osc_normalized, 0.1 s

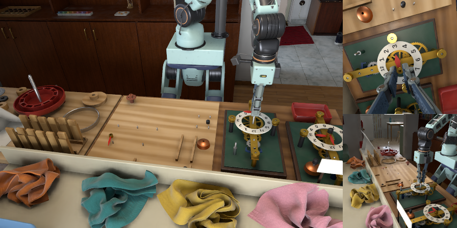R 491 292 134, 0 0 -100, -100 -1 0, 15. Base. Camera 1243 196 681, -77 -20 -61, -21 98 -6

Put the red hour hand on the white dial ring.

[-0.002, -0.001, -0.019, 0.000, 0.000, 0.000, 0.87, 0.000, 0.000, 0.000]
